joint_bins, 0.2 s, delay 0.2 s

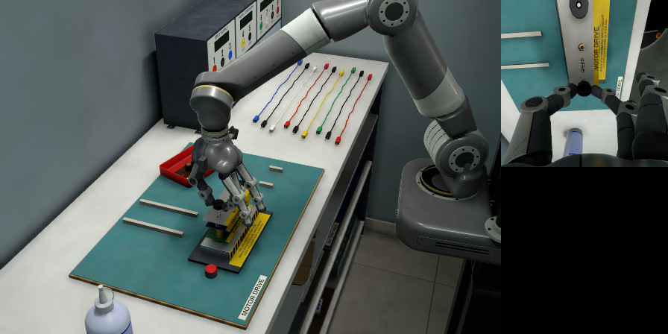R joints -17 25 3 98 -20 67 -166, 580 186 175, 0 0 -100, -98 21 0, 22, tips 0 -25 175, 30 98 175, 0 20 178, -30 95 176. Torso joints 859. Base. Camera 207 1214 992, 23 -80 -55, -96 -27 -1

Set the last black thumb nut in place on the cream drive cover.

128 129 128 129 129 126 129 11 128 128 128 128 128 128 128 128 128 128 128 128 128 128 128 128
